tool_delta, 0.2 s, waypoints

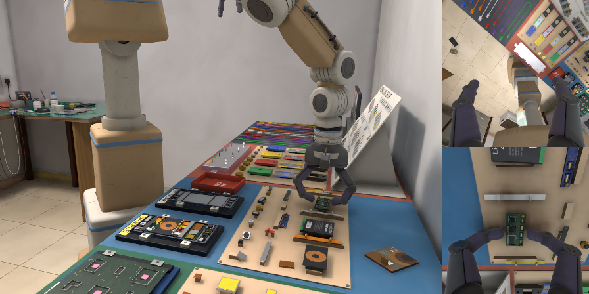R 234 334 748, 0 100 0, -93 0 36, 35, tips 0 -26 130, 0 26 130. L 30 -142 1275, 0 100 0, 42 0 -91, 126, tips 0 75 146, 0 -74 147. Base. Camera 1145, 0 26 97, 100 0 0

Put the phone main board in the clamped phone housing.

R499499503500500500501t500500499i500500500 L500500500500500500500 B500500500
